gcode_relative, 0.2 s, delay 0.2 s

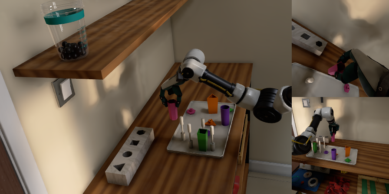R 582 -451 133, 0 0 -100, 97 -24 0, 29, tips 15 24 124, 23 69 125, 6 69 125, -10 43 56, -22 42 51. Base. Camera 330 637 758, 28 -84 -46, -96 -25 -14

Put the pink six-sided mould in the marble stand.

G91 G1 X33.0 Y26.7 Z5.3 A0.0 B-0.1 C2.0 S14.8
